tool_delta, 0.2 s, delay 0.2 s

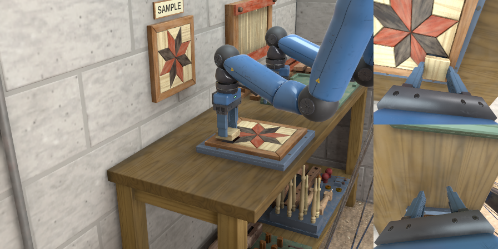R 294 508 1542, 0 100 0, 96 0 -29, 54. L 106 516 1296, 0 100 0, -53 0 -85, 56. Base. Camera 580, -1 36 93, 100 4 0

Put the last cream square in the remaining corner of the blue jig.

R500500500 L500499510500500500496 B500500500
